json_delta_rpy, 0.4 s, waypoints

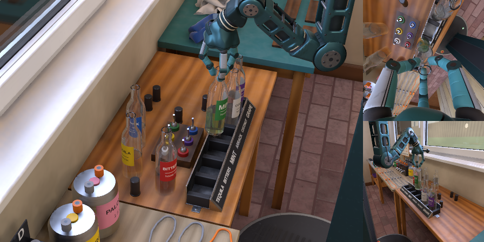R 323 117 291, 0 0 -100, -100 -7 0, 20, tips 0 -16 151, 17 10 152, -17 10 152. Base. Camera -208 1405 1174, 36 -71 -60, -88 -46 3

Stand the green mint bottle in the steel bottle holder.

{"arm": {"position": {"x": -18.8, "y": 21.4, "z": -1.4}, "rotation": {"roll": 0.4, "pitch": 0.0, "yaw": 11.3}, "grip": 0.11, "thumb": {"thumb_x": 0.0, "thumb_y": 24.1, "thumb_z": -15.0}, "index": {"index_x": -36.0, "index_y": -18.0, "index_z": -27.0}, "middle": {"middle_x": 36.0, "middle_y": -17.0, "middle_z": -26.0}}}
